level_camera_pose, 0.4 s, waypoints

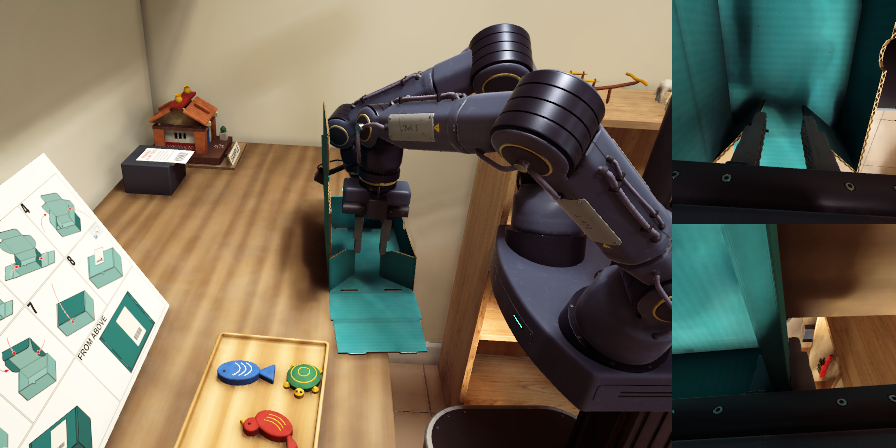R 133 534 990, 44 90 3, -5 0 100, 9. L 87 492 807, -1 100 0, 100 1 -1, 34. Base. Camera 1393, 3 49 87, 100 -5 0
R533633497544590503495500600009 L522623452499600500600501499034 B500500500

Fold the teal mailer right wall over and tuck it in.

R533634497544590503495500600004 L522623452498600500600502499034
